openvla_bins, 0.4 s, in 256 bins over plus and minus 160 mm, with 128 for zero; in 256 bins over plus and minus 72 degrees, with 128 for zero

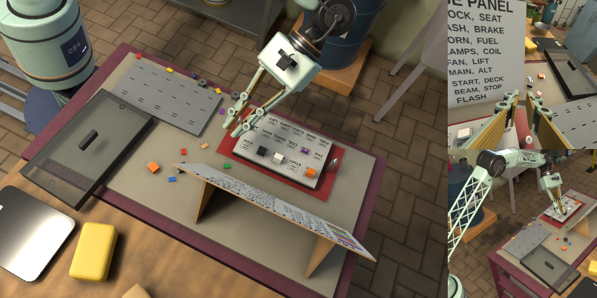R 29 -59 950, -61 70 36, -67 -71 24, 17. Base. Camera 1800, 8 -49 -87

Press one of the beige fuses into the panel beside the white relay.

205 111 141 91 92 113 0 128 128 128
